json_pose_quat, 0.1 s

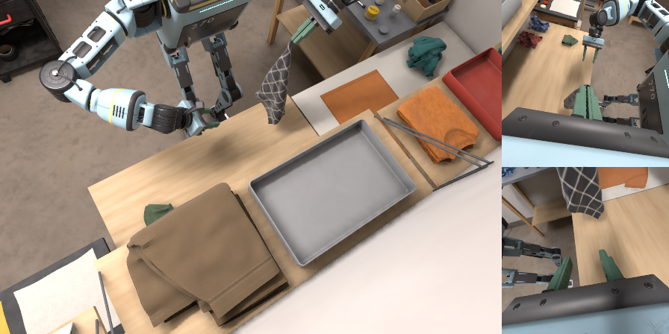R 427 -191 965, -1 76 -64, 100 0 -1, 50. L 446 85 1234, 0 -71 -70, -100 0 0, 1. Base. Camera 925 -461 1988, -25 27 -93, 52 85 10
{"right": {"position": [0.427, -0.191, 0.965], "rotation": [0.302, -0.641, -0.641, -0.295], "gripper": 0.050}, "left": {"position": [0.446, 0.085, 1.234], "rotation": [0.273, 0.653, -0.652, 0.273], "gripper": 0.001}, "base": [0.000, 0.000, 0.000]}

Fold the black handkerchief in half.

{"right": {"position": [0.427, -0.192, 0.965]}, "left": {"position": [0.446, 0.084, 1.234]}, "base": [-0.001, 0.004, 0.000]}
